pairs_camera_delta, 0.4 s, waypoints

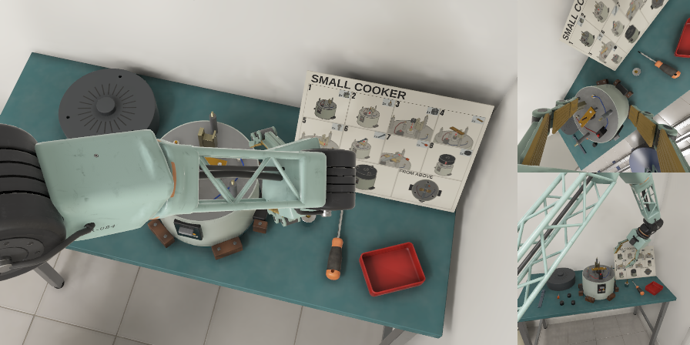R 18 7 1211, -24 -1 97, 27 96 7, 126. Base. Camera 2141, 0 -44 -90

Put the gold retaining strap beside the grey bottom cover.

position x=-68 y=-39 z=+8 rotation rx=-9.5 ry=+1.9 rz=-29.4 | base forward=+0 left=+0 turn_left=+0.0
